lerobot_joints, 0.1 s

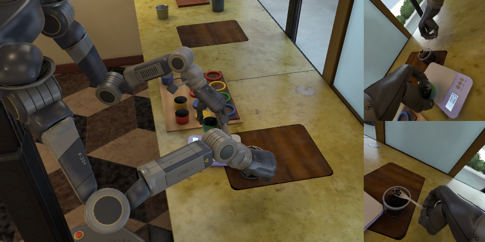R joints 52 54 -79 79 44 -49 33, 618 -225 77, 9 24 -97, 100 -5 8, 0, tips 18 35 106, 19 54 108, 5 34 96, -10 42 59, -22 40 53. L joints -10 29 -13 87 16 -79 -15, 528 -3 92, 1 0 -100, -76 64 0, 45, tips 16 -10 124, 24 -71 125, 6 -71 125, -10 -41 58, -21 -40 53. Torso joints 703. Base. Camera 332 -929 887, 8 77 -63, 99 -14 -5
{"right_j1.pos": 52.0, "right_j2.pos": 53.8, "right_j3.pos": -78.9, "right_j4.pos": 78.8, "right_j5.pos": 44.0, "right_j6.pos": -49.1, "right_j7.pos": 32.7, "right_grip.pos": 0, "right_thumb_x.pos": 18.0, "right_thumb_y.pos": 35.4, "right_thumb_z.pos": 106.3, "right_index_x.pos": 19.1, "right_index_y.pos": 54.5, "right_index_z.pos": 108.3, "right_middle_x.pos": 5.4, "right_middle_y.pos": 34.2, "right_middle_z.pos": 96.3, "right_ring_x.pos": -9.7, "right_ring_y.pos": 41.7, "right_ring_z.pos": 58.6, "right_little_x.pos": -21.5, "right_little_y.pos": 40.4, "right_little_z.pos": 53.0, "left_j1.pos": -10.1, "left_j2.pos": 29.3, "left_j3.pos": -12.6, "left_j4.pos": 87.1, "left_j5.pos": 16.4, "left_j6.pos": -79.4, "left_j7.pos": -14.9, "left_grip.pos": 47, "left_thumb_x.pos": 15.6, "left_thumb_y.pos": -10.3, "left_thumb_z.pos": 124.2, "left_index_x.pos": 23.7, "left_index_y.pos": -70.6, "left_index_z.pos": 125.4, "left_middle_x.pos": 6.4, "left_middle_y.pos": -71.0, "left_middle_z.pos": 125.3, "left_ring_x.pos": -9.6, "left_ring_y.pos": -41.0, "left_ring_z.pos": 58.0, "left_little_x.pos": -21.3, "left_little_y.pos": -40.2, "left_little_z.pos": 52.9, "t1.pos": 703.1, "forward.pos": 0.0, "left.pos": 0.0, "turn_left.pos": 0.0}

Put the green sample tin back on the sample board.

{"right_j1.pos": 52.0, "right_j2.pos": 53.8, "right_j3.pos": -78.9, "right_j4.pos": 78.7, "right_j5.pos": 44.0, "right_j6.pos": -49.0, "right_j7.pos": 32.7, "right_grip.pos": 0, "right_thumb_x.pos": 18.4, "right_thumb_y.pos": 39.7, "right_thumb_z.pos": 103.8, "right_index_x.pos": 19.9, "right_index_y.pos": 50.9, "right_index_z.pos": 106.4, "right_middle_x.pos": 5.3, "right_middle_y.pos": 34.2, "right_middle_z.pos": 96.5, "right_ring_x.pos": -9.8, "right_ring_y.pos": 41.9, "right_ring_z.pos": 58.7, "right_little_x.pos": -21.3, "right_little_y.pos": 40.4, "right_little_z.pos": 53.0, "left_j1.pos": -3.5, "left_j2.pos": 25.0, "left_j3.pos": -10.4, "left_j4.pos": 93.1, "left_j5.pos": 20.2, "left_j6.pos": -83.5, "left_j7.pos": -23.1, "left_grip.pos": 32, "left_thumb_x.pos": 16.1, "left_thumb_y.pos": -22.9, "left_thumb_z.pos": 122.7, "left_index_x.pos": 22.8, "left_index_y.pos": -64.3, "left_index_z.pos": 124.2, "left_middle_x.pos": 6.3, "left_middle_y.pos": -63.5, "left_middle_z.pos": 123.0, "left_ring_x.pos": -10.6, "left_ring_y.pos": -42.0, "left_ring_z.pos": 56.0, "left_little_x.pos": -21.3, "left_little_y.pos": -41.2, "left_little_z.pos": 50.9, "t1.pos": 703.1, "forward.pos": -0.1, "left.pos": 0.2, "turn_left.pos": 0.0}
